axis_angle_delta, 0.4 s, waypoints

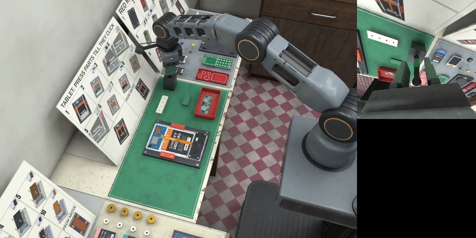R 636 -208 100, -2 2 -100, 51 -86 -2, 35. Base. Camera 294 742 1121, 19 -57 -80, -96 -30 -1

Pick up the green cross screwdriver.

position: 0.0 0.0 -0.9; rotation: -0.57 -0.82 -0.01 0.2; gripper: 2.6
base: 0.0 0.0 0.0
